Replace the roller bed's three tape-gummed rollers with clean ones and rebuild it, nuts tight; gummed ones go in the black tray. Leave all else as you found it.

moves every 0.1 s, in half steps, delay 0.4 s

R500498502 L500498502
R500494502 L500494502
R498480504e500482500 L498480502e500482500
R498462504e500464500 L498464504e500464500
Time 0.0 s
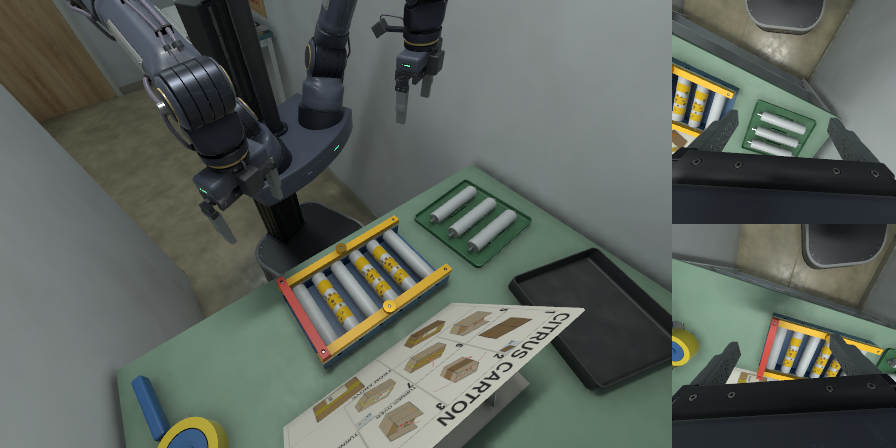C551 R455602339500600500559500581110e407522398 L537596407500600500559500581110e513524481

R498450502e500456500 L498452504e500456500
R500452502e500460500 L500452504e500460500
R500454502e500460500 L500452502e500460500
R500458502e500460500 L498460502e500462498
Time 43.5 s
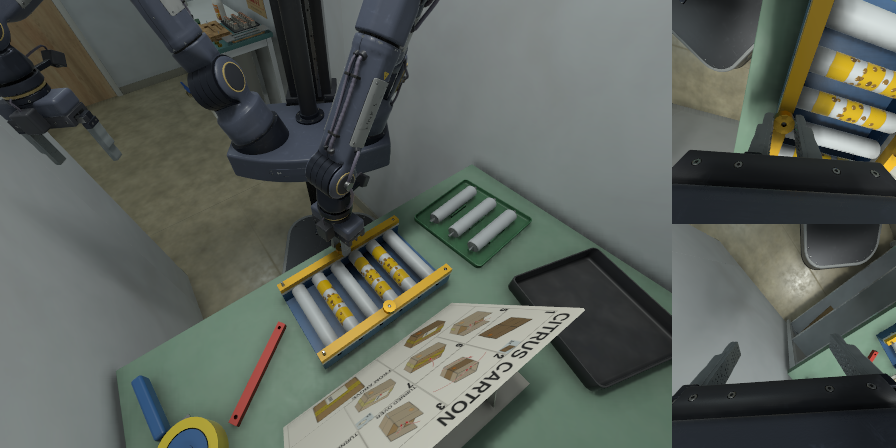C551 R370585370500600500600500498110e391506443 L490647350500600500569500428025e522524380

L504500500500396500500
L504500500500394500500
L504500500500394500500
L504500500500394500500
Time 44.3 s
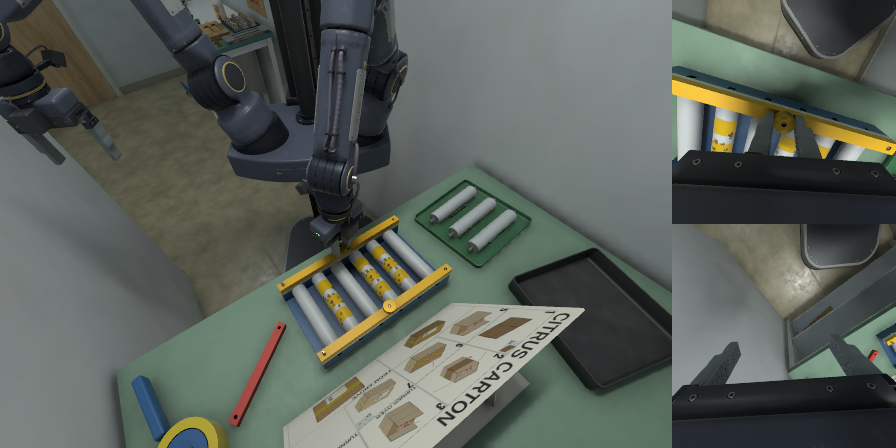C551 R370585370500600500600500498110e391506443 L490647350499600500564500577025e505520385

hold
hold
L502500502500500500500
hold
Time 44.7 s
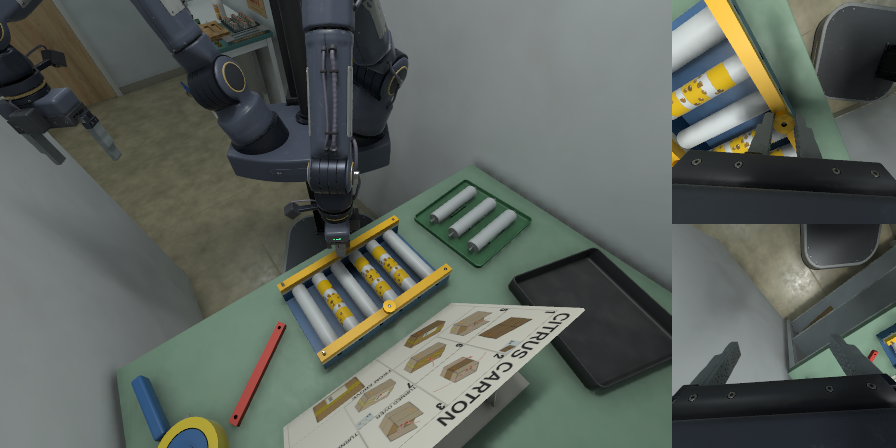C551 R370585370500600500600500498110e391506443 L490647350499600500500500600025e496521388

hold
hold
L502500502500500500511
hold
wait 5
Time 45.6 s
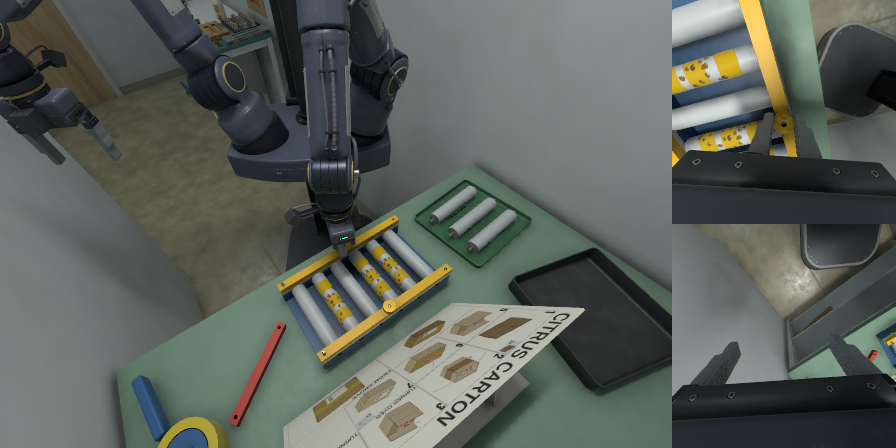C551 R370585370500600500600500498110e391506443 L490647350499600500479500598025e495521389

L502498500500526500500
L502498500500568500500
L504500500498596500500
L504500500498604500500
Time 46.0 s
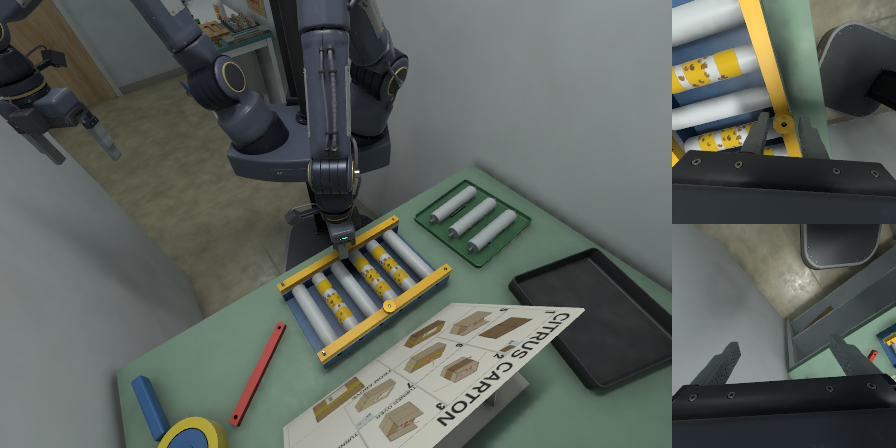C551 R370585370500600500600500498110e391506443 L490647350499600500479500598036e495521389

L502498502500602500500
L500498502500604500500
L502498502500604500500
L502500502500602500500
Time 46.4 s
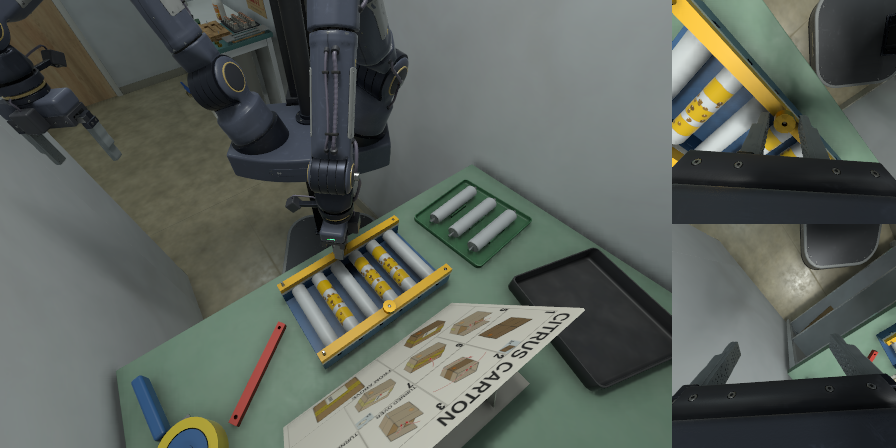C551 R370585370500600500600500498110e391506443 L491647349500600500532500595036e500521387

L500500502500602500500
L500498502500602500500
L502498502500602500500
L502500502500602500500
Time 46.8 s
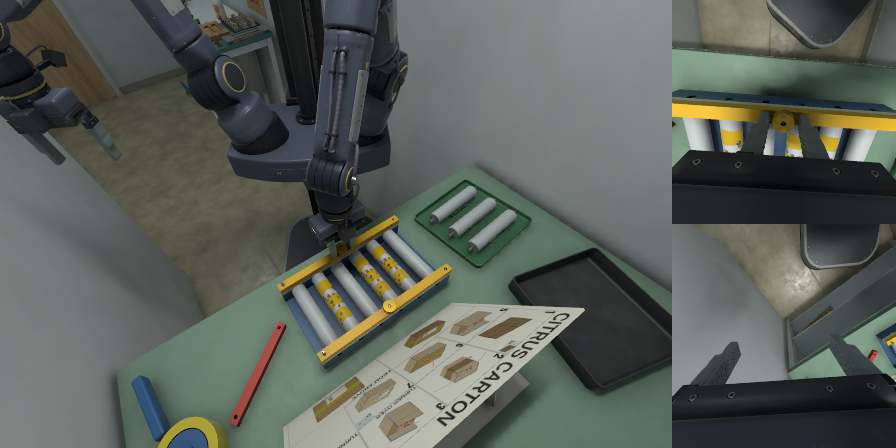C551 R370585370500600500600500498110e391506443 L491647350500600500590500543036e508521384

L502500502500604500500
L502498502500604500500
L502498502500604500500
L500500502500604500500
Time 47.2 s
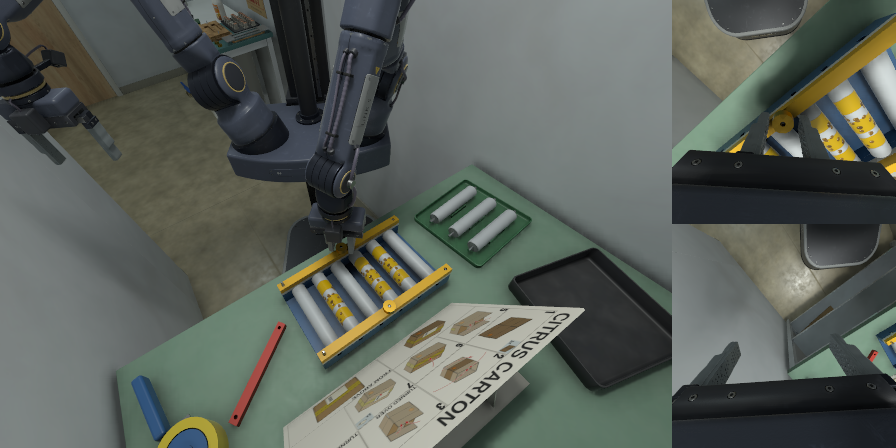C551 R370585370500600500600500498110e391506443 L490647350500600500595500468036e516522382

L500500502500602500500
L502498502500604500500
L502498502500604500500
L500500502500602500500
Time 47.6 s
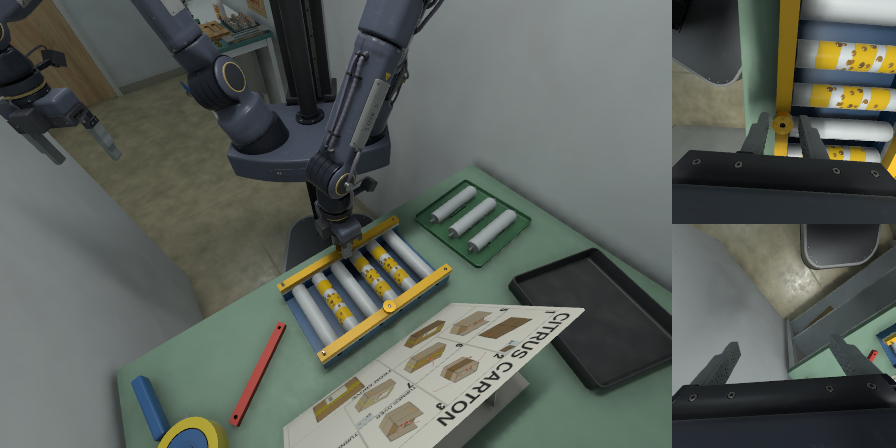C551 R370585370500600500600500498110e391506443 L491647350500600500543500410036e525524379

L500500502500602500500
L502500500500602500500
L502500502500602500500
L500498502500602500500
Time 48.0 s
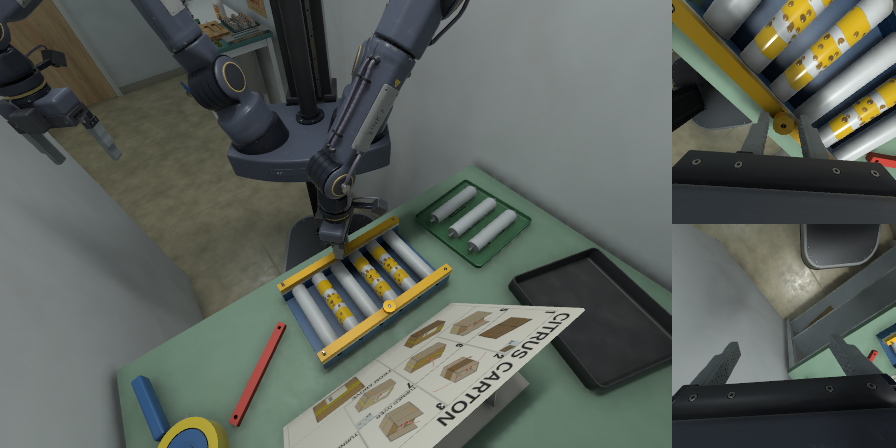C551 R370585370500600500600500498110e391506443 L491647350500600500466500406036e532528377

L500498502500604500500
L502500502500602500500
L502500502500604502500
L500498502500602502500e530528491
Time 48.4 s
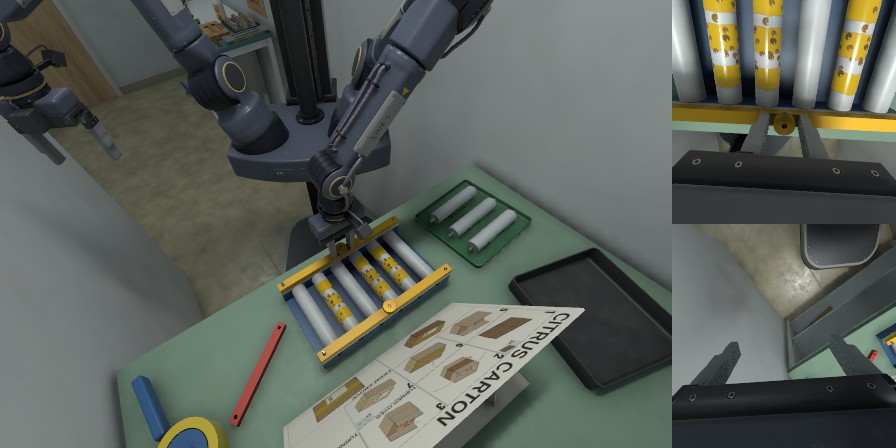C551 R370585370500600500600500498110e392506443 L491647349500600500414500449036e538532374

L500500502500576500500
L500500500500534500500
hold
hold
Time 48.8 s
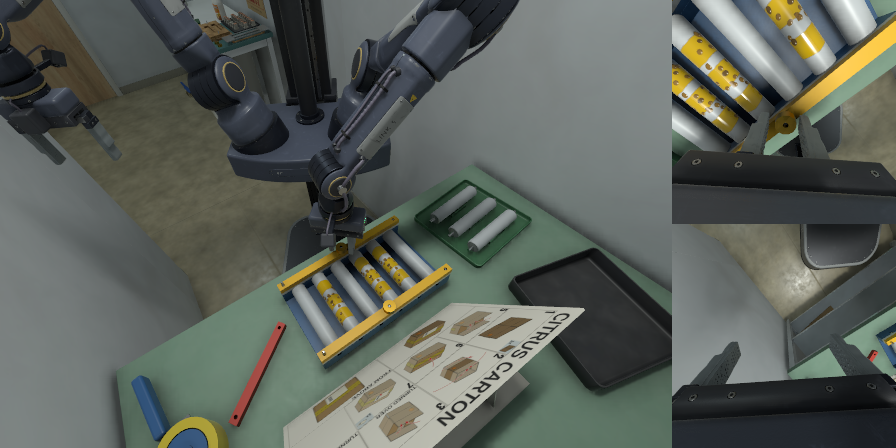C551 R370585370500600500600500498110e392506443 L491647349500600500403500525036e544536373

L502498502500498500465
hold
hold
hold
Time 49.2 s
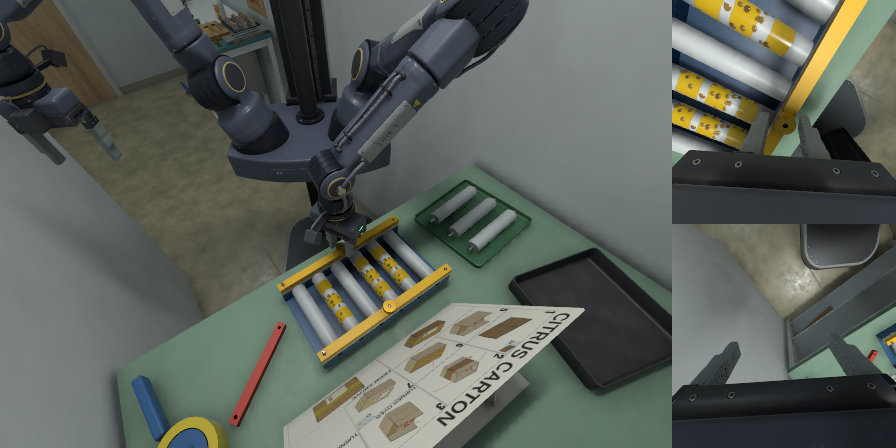C551 R370585370500600500600500498110e391506443 L490647349500600500418500557036e547539372

L504500500
L504500500498472500500
L504500500500430498500
L504500500500404498500
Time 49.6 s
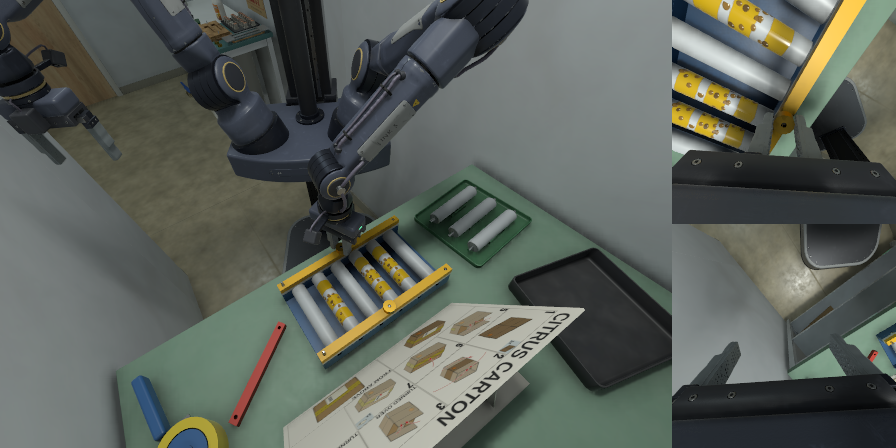C551 R370585370500600500600500498110e391506443 L490647350500600500418500557025e547539372

L504500500500394498500
L504500500500394498500
L504500500498396498500
L504500500498394498500
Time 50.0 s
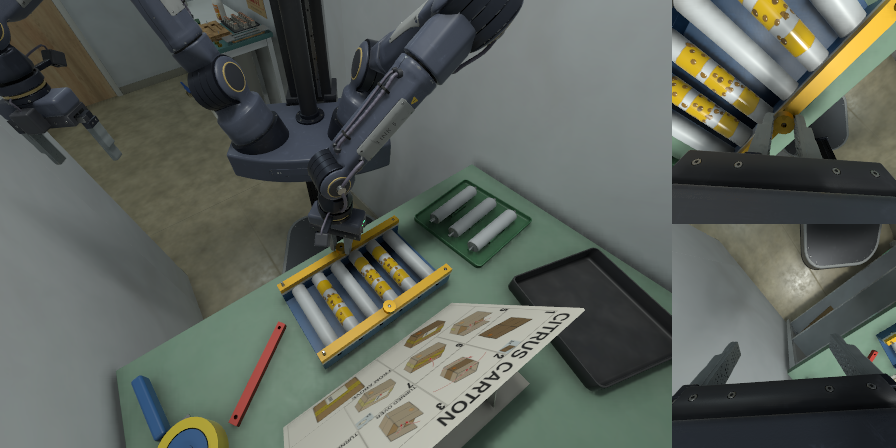C551 R370585370500600500600500498110e391506443 L490647350500600500404500526024e545538372

L504500500500394498500
L504500500500396500500
L504500500500392500500
L504500500500394498500
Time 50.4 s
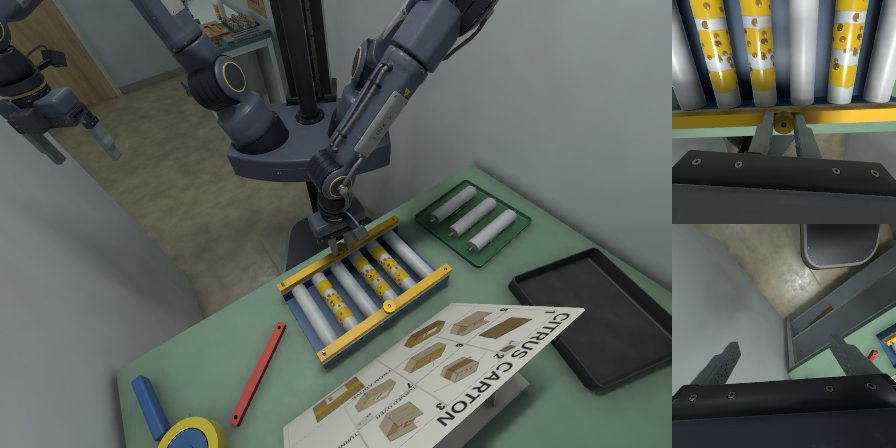C551 R370585370500600500600500498110e391506443 L490647350500600500414500449024e540533374

L504500500500394498500
L502500500500392500500
L502498500500394500500
L502498500500392500500
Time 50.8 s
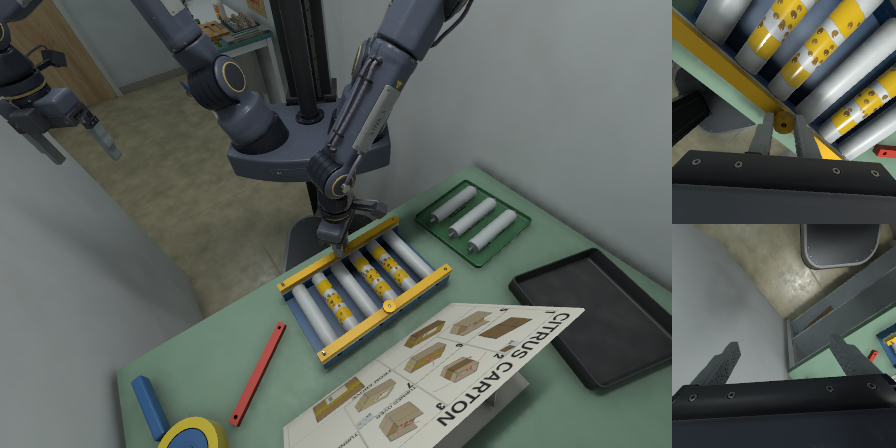C551 R370585370500600500600500498110e391506443 L490647350500600500475500403024e533528376

L502498500500394500500
L504498500500392500500e470492509
L504498500500396500500
L504498498500396500500
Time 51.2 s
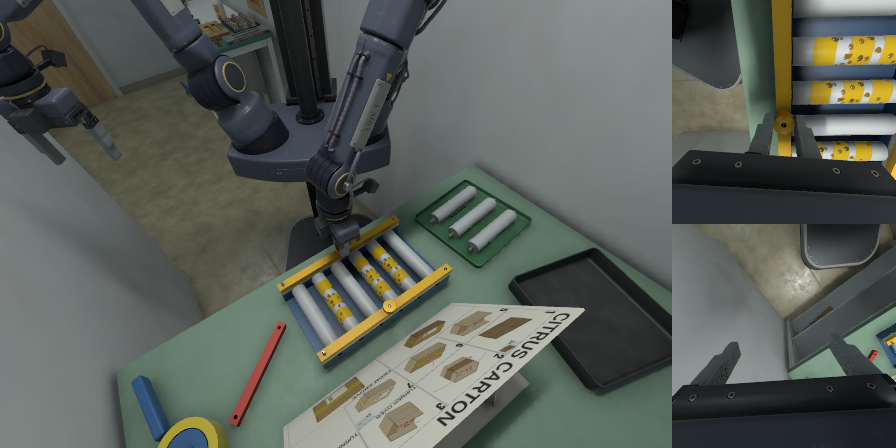C551 R370585370500600500600500498110e391506443 L490647350500600500552500415024e525525379

L504498498500394500500
L504498498500392500500
L504498498500396498500
L504498498498394498500
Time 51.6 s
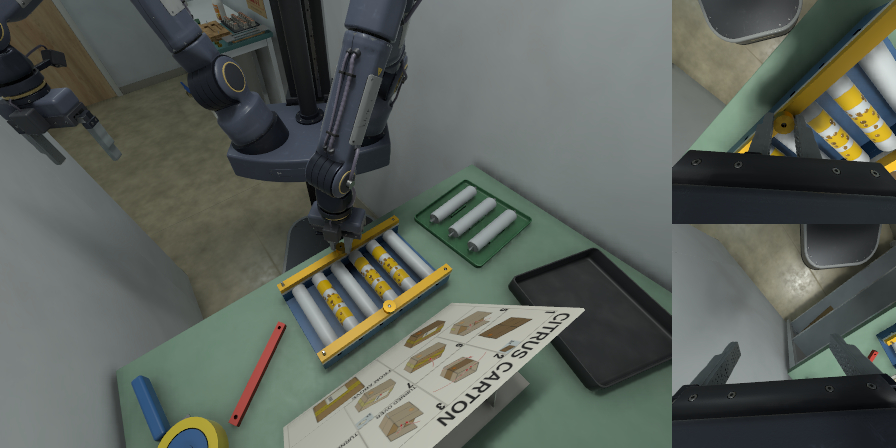C551 R370585370500600500600500498110e391506443 L490647350500600500597500477024e518522381

L504498498498394498500
L504498498498392498500
L504498500498392498500
L504498500498420500500
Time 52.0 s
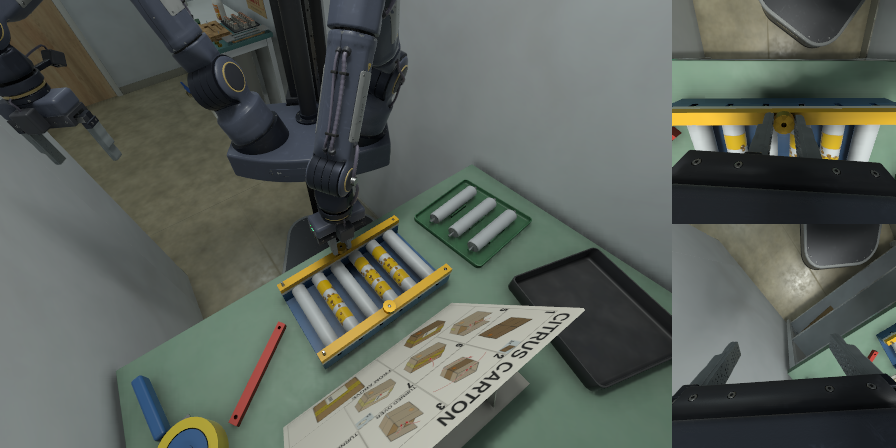C551 R370585370500600500600500498110e391506443 L490647350499600501584500554024e510521384

L504496500500466500500
hold
hold
L504496500
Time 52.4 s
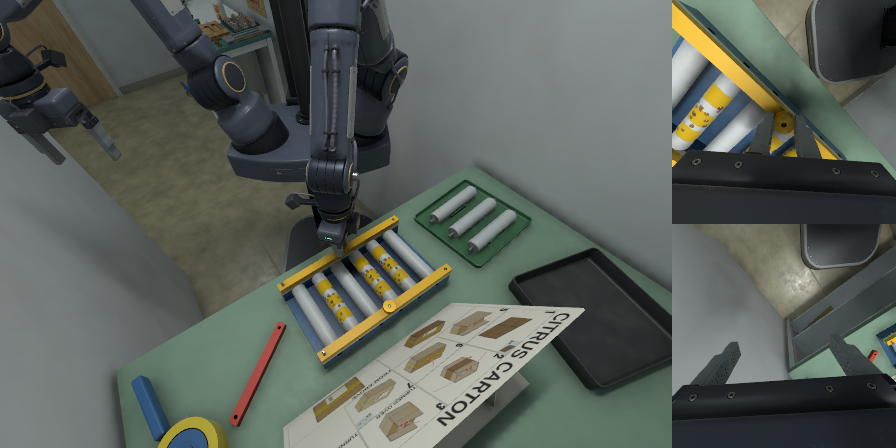C551 R370585370500600500600500498110e391506443 L490647350500600500529500596024e500520387

L504482500
L504466500498502500500
L498454506498512500500
L490450514500528500500
L485466522500548500500
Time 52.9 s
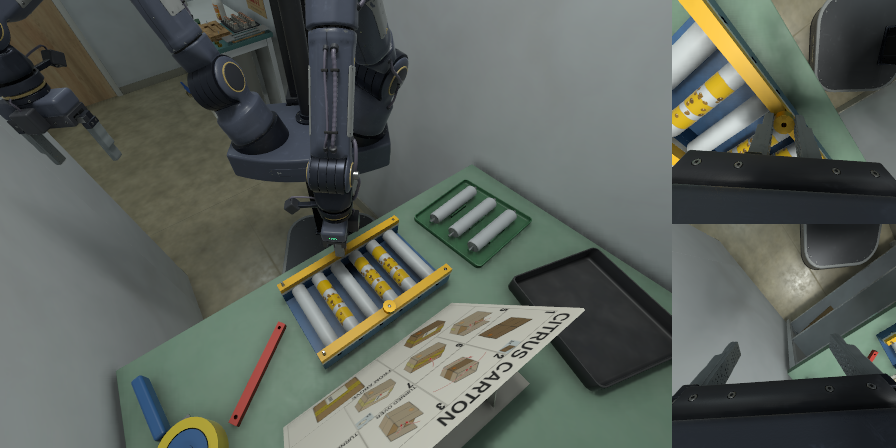C551 R370585370500600500600500498110e391506443 L490647350500600501514499599024e499520388

L479486529500564500500
L479502531500568500500
L481512527500562500500
L487530520500542500500
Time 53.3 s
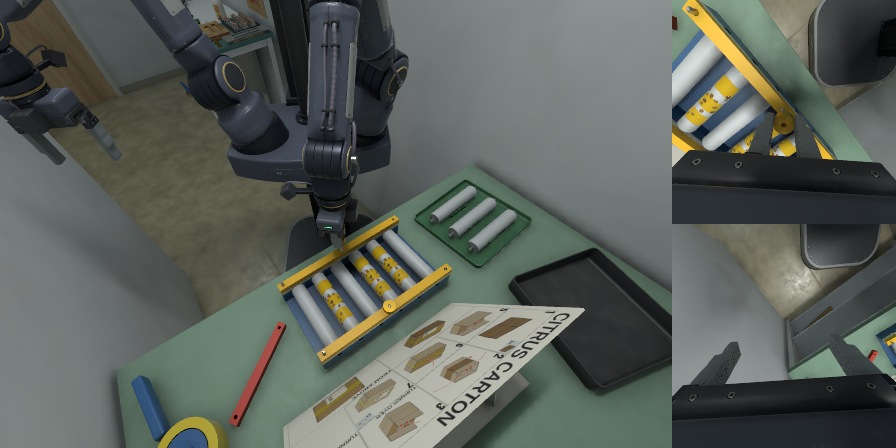C551 R370585370500600500600500498110e391506443 L490639350500600500521500598024e502515394

L492544512500522500500
L498550506500510500500
L502550504
L500548504
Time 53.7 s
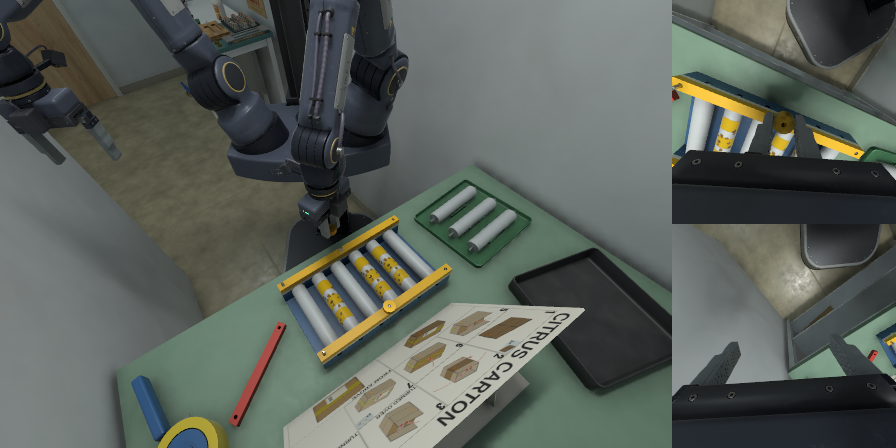C551 R370585370500600500600500498110e391506443 L485637356500600500567500574024e504514396

L502546502
L502546500
L502544502
L500534502
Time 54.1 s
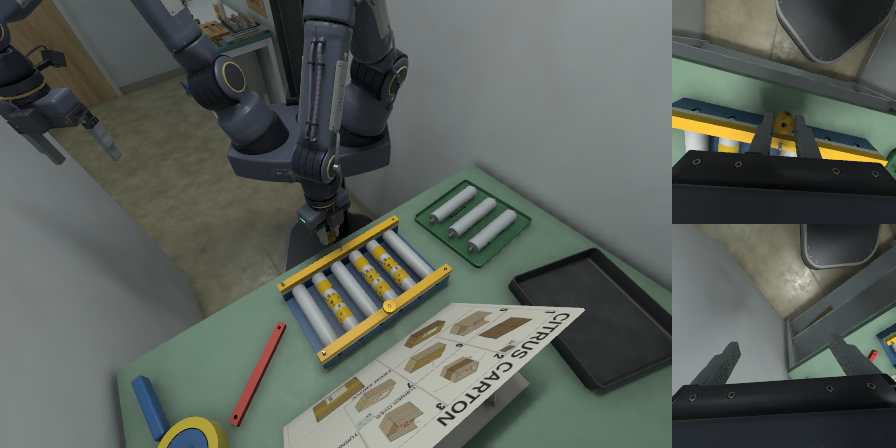C551 R370585370500600500600500498110e391506443 L483648358500600500575500567024e500519389

L500522502
L502516502
L502514502
L502508502
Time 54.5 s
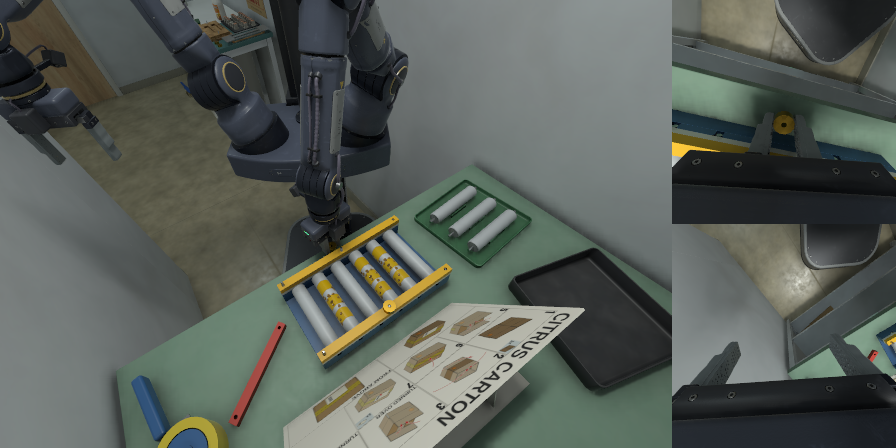C551 R370585370500600500600500498110e391506443 L483659358500600500575500567024e496526382

hold
hold
L502500502500500500514
hold
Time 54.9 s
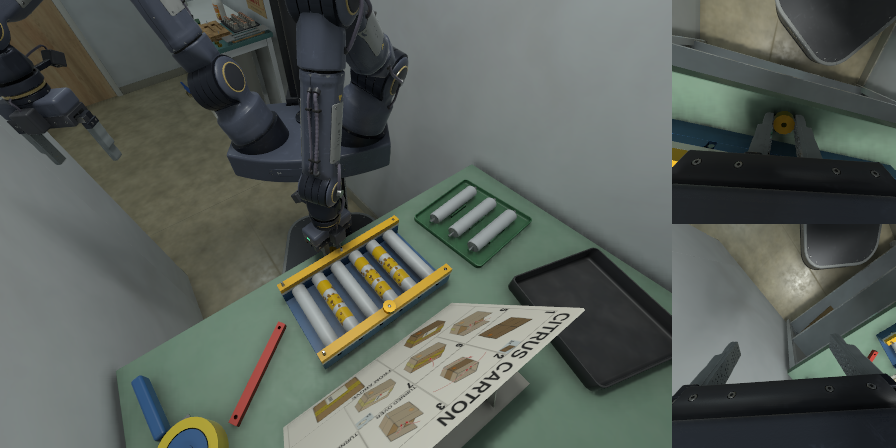C551 R370585370500600500600500498110e391506443 L483663358500600500574500567024e494530379

hold
hold
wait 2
L502494502
L502478502
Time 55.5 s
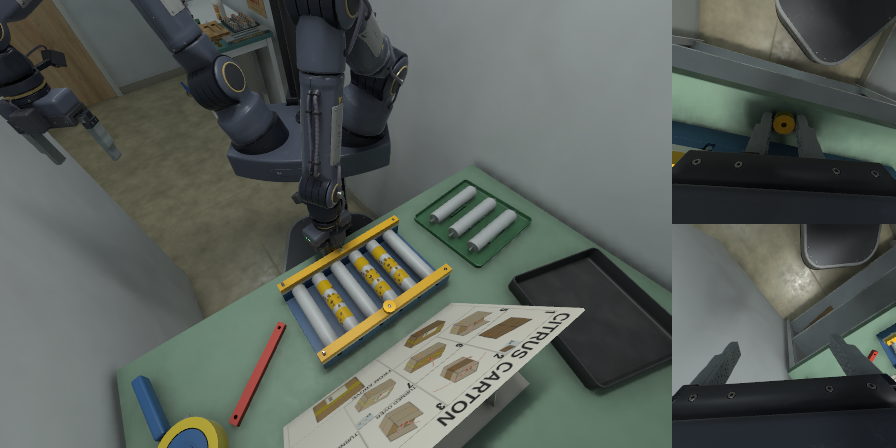C551 R370585370500600500600500498110e391506443 L483664358500600500574500567036e494530379

L500460502
L500450502
L502446500
L502442500
L502444502e531466533
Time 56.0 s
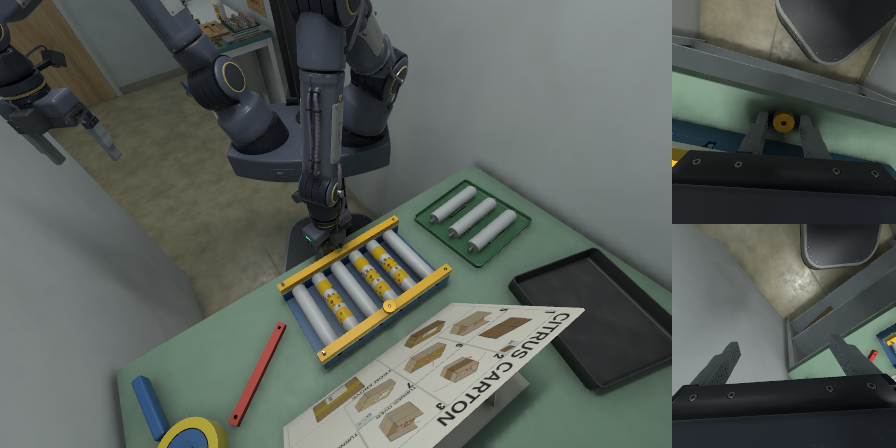C551 R370585370500600500600500498110e391506443 L483662358500600500574500567038e495529380

L502444502500502500500e531468533
L504446500500508500500
L506456496500532500500
L510470492500556500500
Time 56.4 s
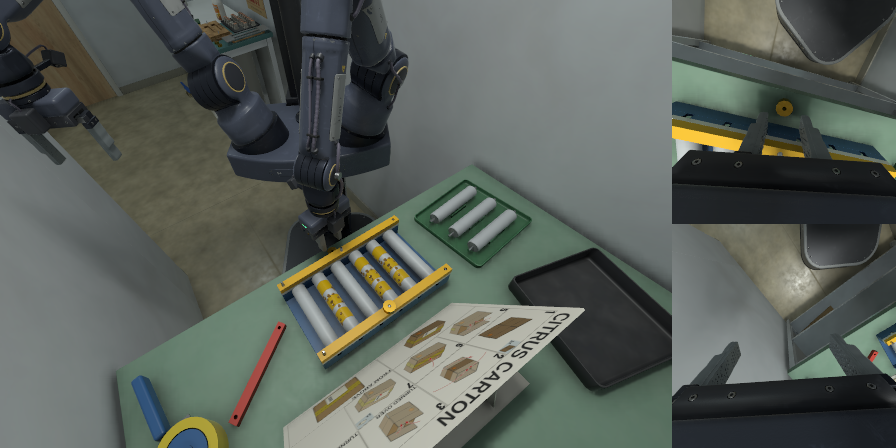C551 R370585370500600500600500498110e391506443 L483652358500600500574500567038e499520387

L512482490500568500500
L512490490500572500500
L512496490500574500500
L512498488500574500500
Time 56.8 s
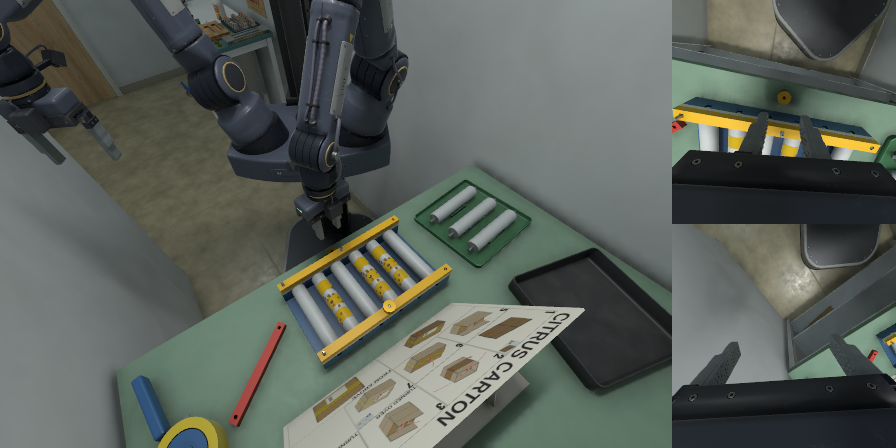C551 R370585370500600500600500498110e391506443 L484639358500600500581500558038e506514394

L512498490500574500500
L512500490500574500500
L512502488500574500500
L512504490500572500500
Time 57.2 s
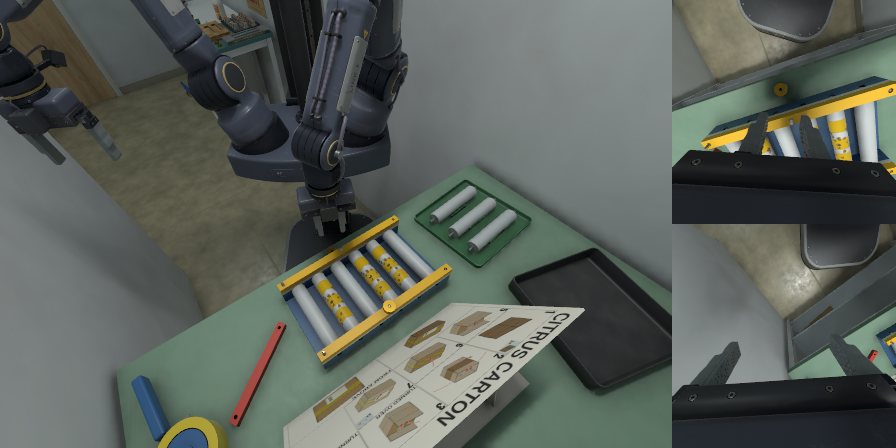C551 R370585370500600500600500498110e391506443 L486636355500600500600500508038e514514392

L512508490500570500500
L510512492500562500500
L508518494500546500500
L506522498500528500500
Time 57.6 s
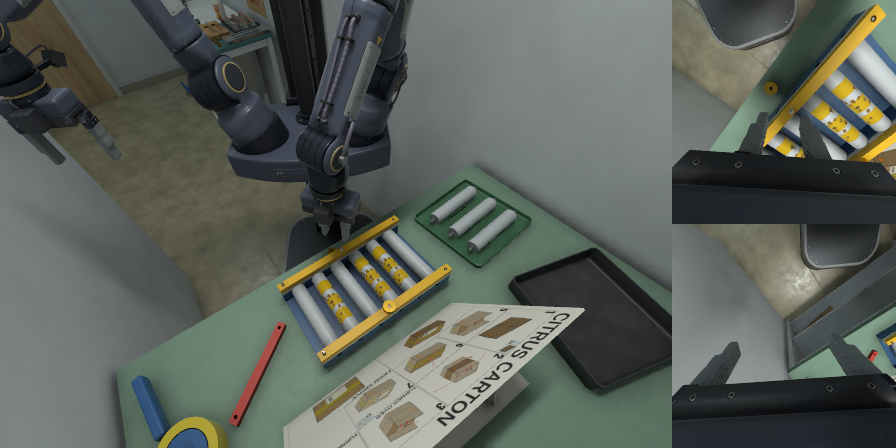C551 R370585370500600500600500498110e391506443 L488636352500600500588500453038e521517388

L502514500500512500500
hold
hold
hold
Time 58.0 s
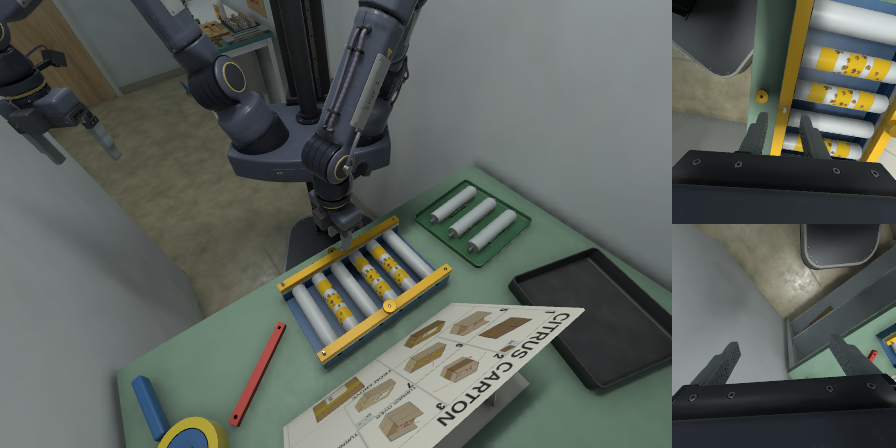C551 R370585370500600500600500498110e392506443 L490639350500600500558500419038e526520384

L502518504
L502538504498502502500
L502546504
L502540502
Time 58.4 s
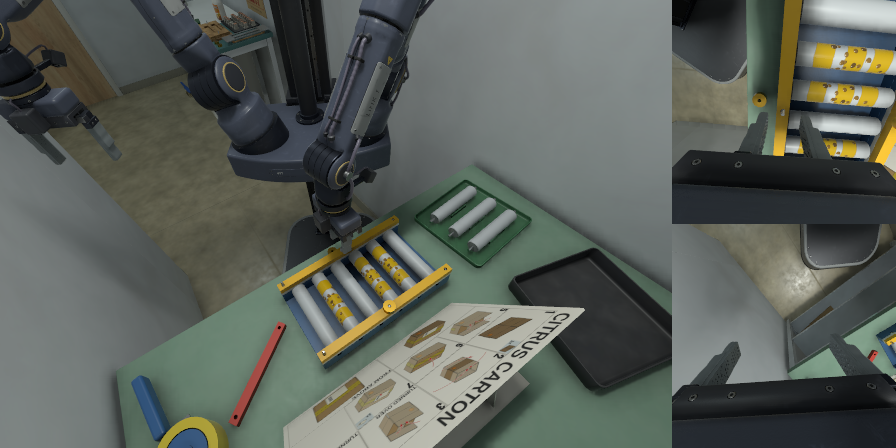C551 R370585370500600500600500498110e391506443 L490641349500600501554500416038e525521383

L502532502
L502524502
L502512502
hold
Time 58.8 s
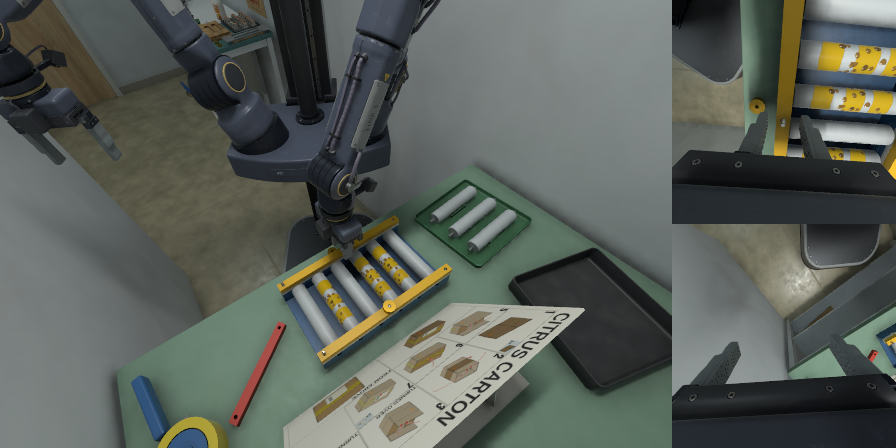C551 R370585370500600500600500498110e391506443 L491649350500600500553500415038e523524379

hold
L500498502500500500462
hold
hold
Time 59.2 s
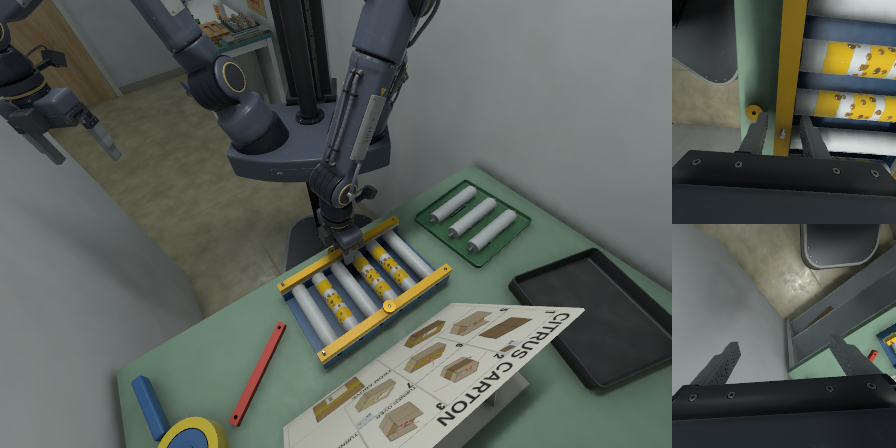C551 R370585370500600500600500498110e391506443 L491654350500600500553500415038e521527376

hold
hold
hold
hold
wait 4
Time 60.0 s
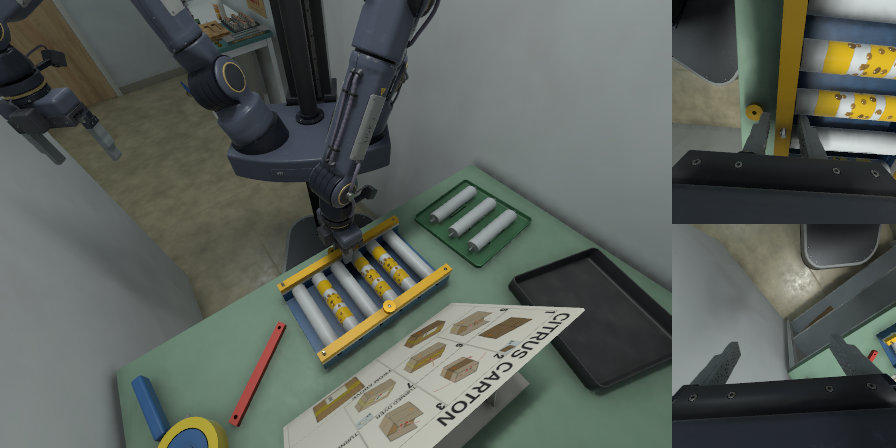C551 R370585370500600500600500498110e391506443 L491654350500600500553500415026e521527376

L502488502
L502476502
L502462502
L500452500
L500444500
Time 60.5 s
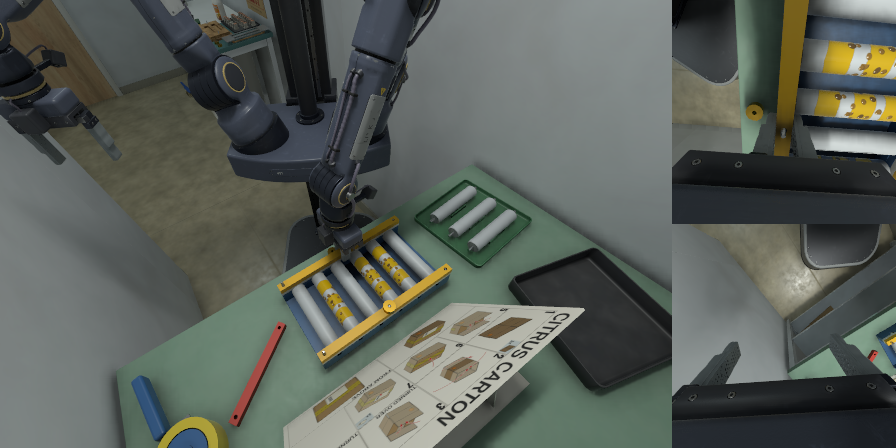C551 R370585370500600500600500498110e391506443 L491653350500600500553500415018e521527376

L496442498500498500500
L478446487500494500500
L457452471500490500500
L441466460500488500500
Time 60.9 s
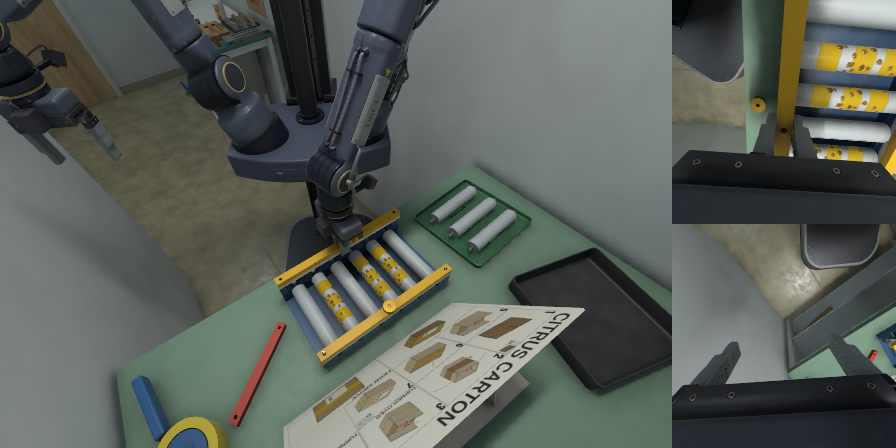C551 R370585370500600500600500498110e391506443 L491645350500600500553500415018e524523380

L430478452500486500500
L422484446500484500500
L418488445498484500500
L416494443498482500500
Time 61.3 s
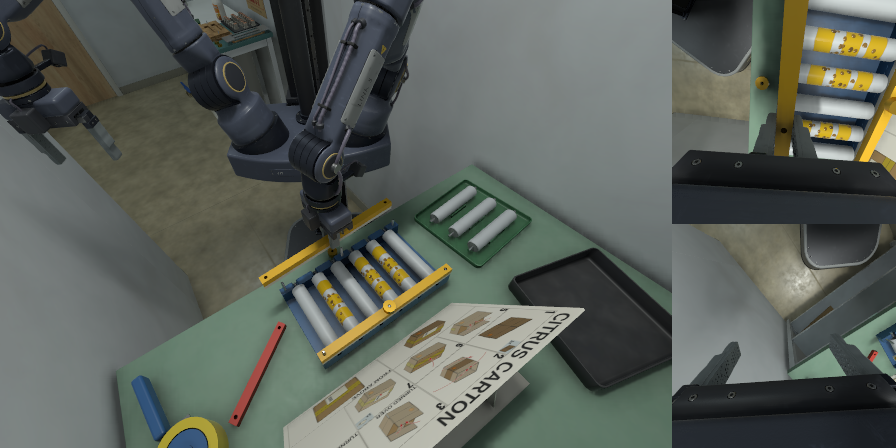C551 R370585370500600500600500498110e391506443 L484634345500600500558500418018e525519385

L416498443498482500500
L416500443500482502500
L420502444498484502500
L424506446498484502500
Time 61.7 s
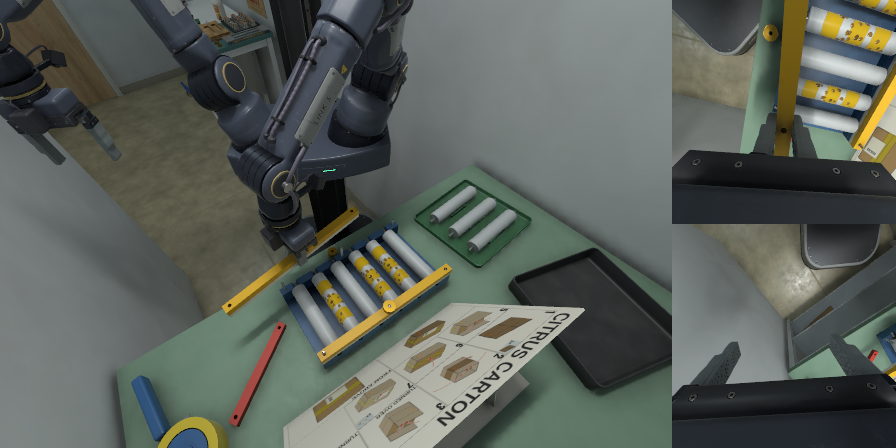C551 R370585370500600500600500498110e391506443 L467631333500600500567500426018e513525379

L430510450498486500500
L437516454498486500500
L445522462498488502500
L461534471498492502500
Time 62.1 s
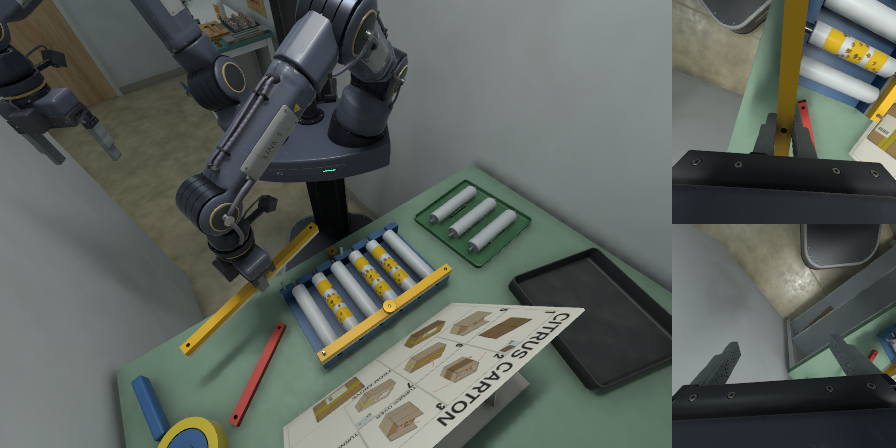C551 R370585370500600500600500498110e392506443 L450631321500600501576500435018e498537372

L475544483498494500500
L490548492
L498550498
L502552502
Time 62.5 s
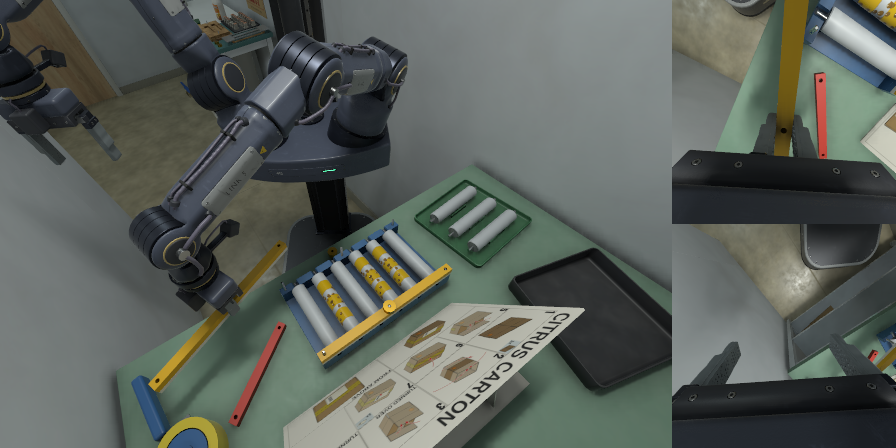C551 R370585370500600500600500498110e392506443 L435636310500600500582500443018e485553368

L502550502
L504552502
L502548502
L502538502
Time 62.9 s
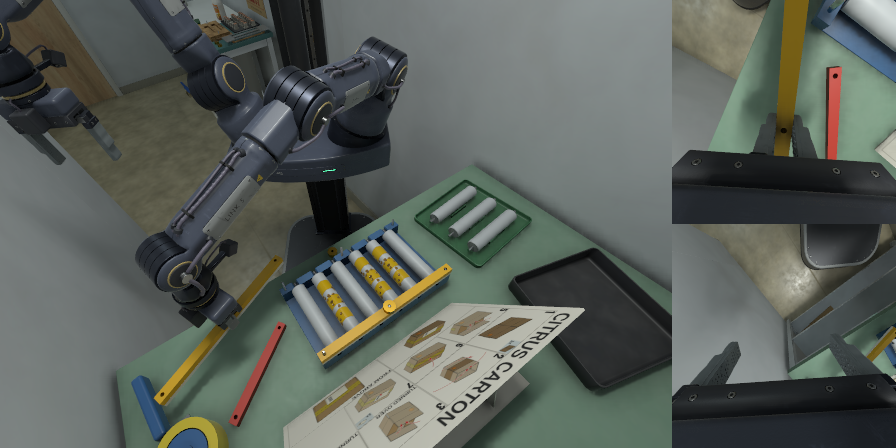C551 R370585370500600500600500498110e392506443 L432648309501600500584499445018e480564366

L502524502
L502518502
L502516502
hold
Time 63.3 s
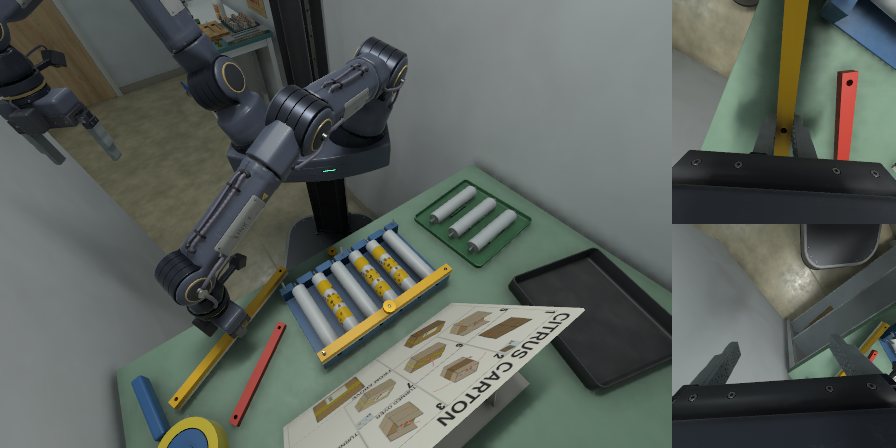C551 R370585370500600500600500498110e392506443 L432659309500600500584499445018e479571365

L502500502
hold
hold
L502500502500500500521
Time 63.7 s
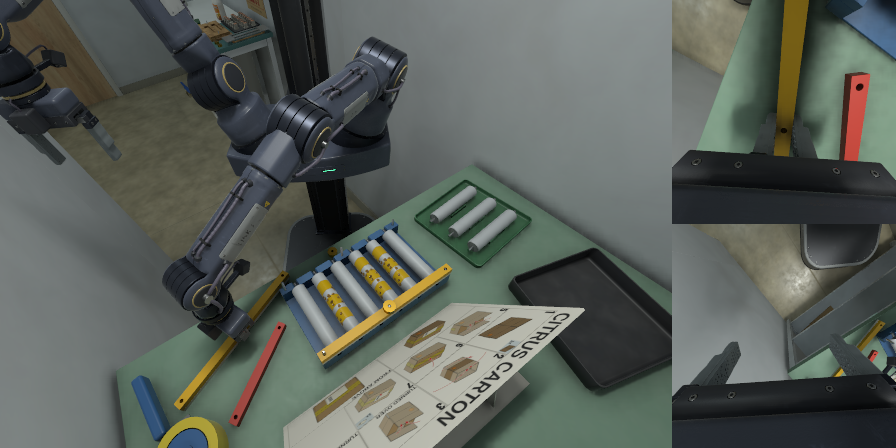C551 R370585370500600500600500498110e392506443 L432664309500600500583499445018e479574364

hold
hold
hold
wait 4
L502488502
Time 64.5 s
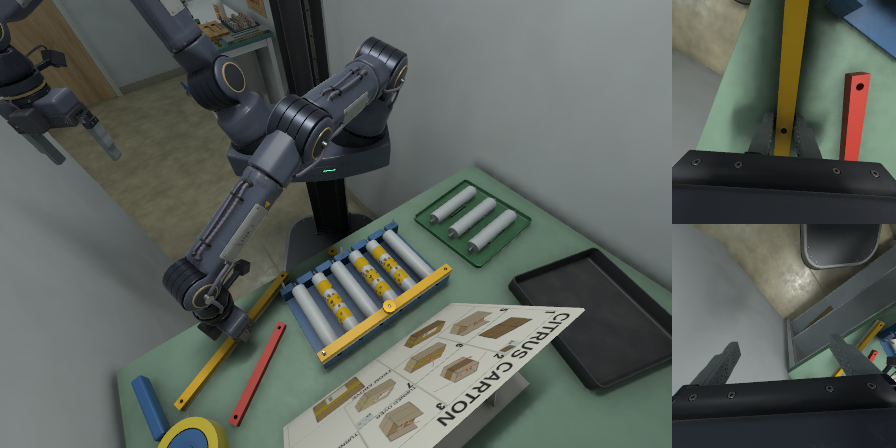C551 R370585370500600500600500498110e392506443 L432664309500600500584499445032e479575364

L502470502
L502454504
L502448504
L506442504500498502500
L512440506500494502500
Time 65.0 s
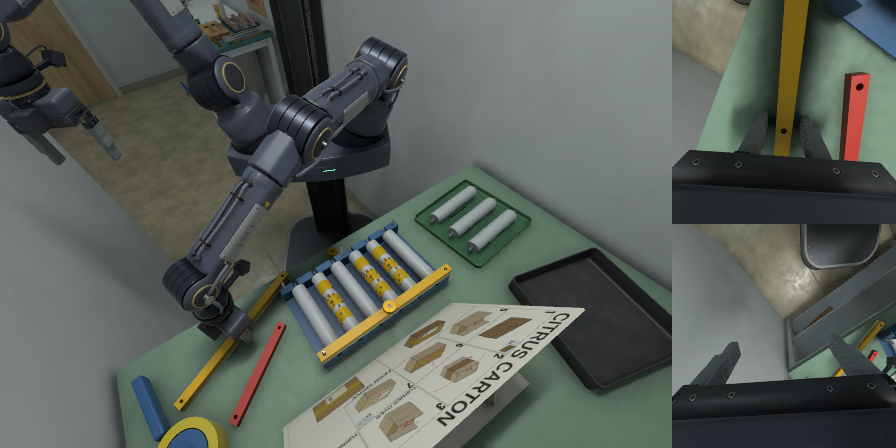C551 R370585370500600500600500498110e392506443 L432664309500600500583499445039e479574364

L520440511498486502500
L533442517496478502500
L547446521494468502500
L561454526492460502500
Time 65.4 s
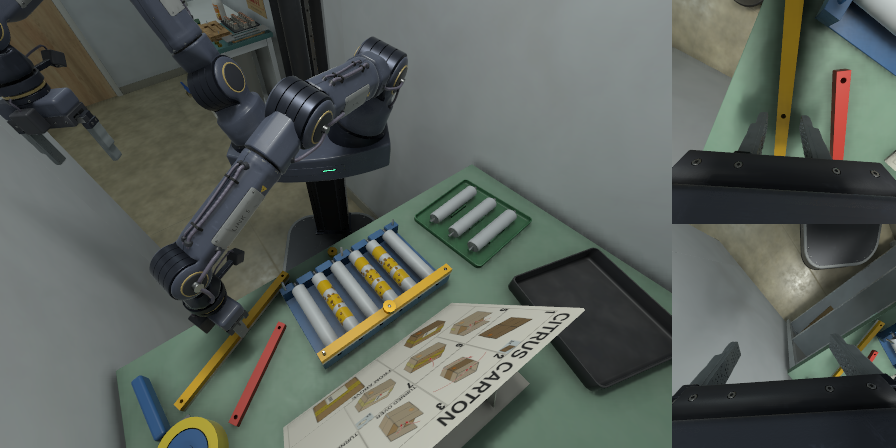C551 R370585370500600500600500498110e392506443 L432654309500600499584499445039e481566365

L571468532490452502500
L581480536488446502500
L587488539486440502500
L591496541486438500500
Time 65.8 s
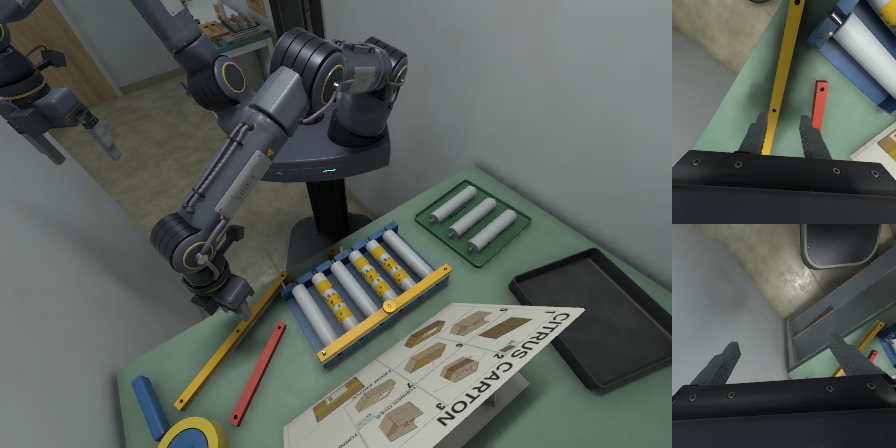C551 R370585370500600500600500498110e392506443 L439640312499600496592500460039e487549368

L589504539488442498500
L587508537490444496500
L579516534490448496500e489480528
L565526530492458496500
